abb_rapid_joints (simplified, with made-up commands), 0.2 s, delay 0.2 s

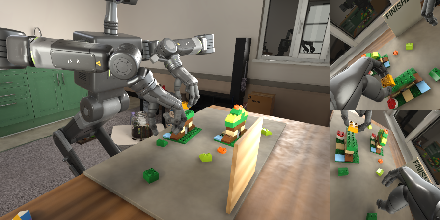R joints 112 58 -106 95 112 -50 -25, 546 -240 874, 0 1 -100, 57 82 0, 41, tips 15 19 124, 23 75 126, 7 75 125, -10 40 66, -21 39 60. L joints 106 19 -93 116 59 -93 100, 461 1 884, 0 0 -100, -100 -6 0, 26, tips 15 -27 124, 24 -67 125, 6 -67 125, -10 -42 56, -22 -42 51. Torso joints 187. Base. Camera 880 -691 1117, -57 76 -31, 80 60 1
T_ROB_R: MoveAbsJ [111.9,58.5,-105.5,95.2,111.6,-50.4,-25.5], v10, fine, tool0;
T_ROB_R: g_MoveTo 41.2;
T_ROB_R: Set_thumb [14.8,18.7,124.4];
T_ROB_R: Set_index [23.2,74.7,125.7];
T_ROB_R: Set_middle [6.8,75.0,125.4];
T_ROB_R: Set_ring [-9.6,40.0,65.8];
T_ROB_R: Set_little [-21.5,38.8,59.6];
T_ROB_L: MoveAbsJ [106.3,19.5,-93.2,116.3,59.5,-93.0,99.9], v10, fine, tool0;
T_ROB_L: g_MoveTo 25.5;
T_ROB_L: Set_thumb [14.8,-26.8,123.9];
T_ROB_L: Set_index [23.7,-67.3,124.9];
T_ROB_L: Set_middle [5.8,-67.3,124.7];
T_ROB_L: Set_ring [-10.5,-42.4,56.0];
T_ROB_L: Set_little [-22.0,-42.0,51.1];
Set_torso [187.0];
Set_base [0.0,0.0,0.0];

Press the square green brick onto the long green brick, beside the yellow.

T_ROB_R: MoveAbsJ [101.6,59.4,-99.8,80.8,124.2,-60.8,-60.0], v300, fine, tool0;
T_ROB_R: g_MoveTo 41.7;
T_ROB_R: Set_thumb [14.8,18.5,124.4];
T_ROB_R: Set_index [23.2,74.4,125.7];
T_ROB_R: Set_middle [6.8,74.8,125.3];
T_ROB_R: Set_ring [-9.7,40.0,65.6];
T_ROB_R: Set_little [-21.2,39.3,58.9];
T_ROB_L: MoveAbsJ [104.5,14.8,-94.8,113.1,57.6,-93.6,103.4], v100, fine, tool0;
T_ROB_L: g_MoveTo 10.9;
T_ROB_L: Set_thumb [18.3,-57.8,111.9];
T_ROB_L: Set_index [21.2,-51.0,119.9];
T_ROB_L: Set_middle [5.3,-51.7,118.6];
T_ROB_L: Set_ring [-10.7,-42.7,55.8];
T_ROB_L: Set_little [-21.6,-42.0,51.0];
Set_base [0.0,-0.1,0.0];
